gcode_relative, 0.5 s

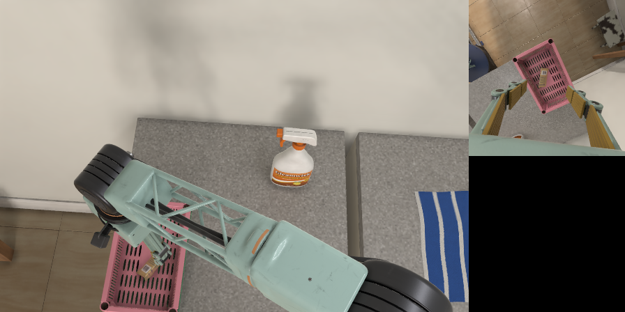R 503 858 1087, 0 0 -100, 57 82 0, 110. Base. Camera 181 649 2221, 43 1 -90, 7 -100 2

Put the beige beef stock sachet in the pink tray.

M2
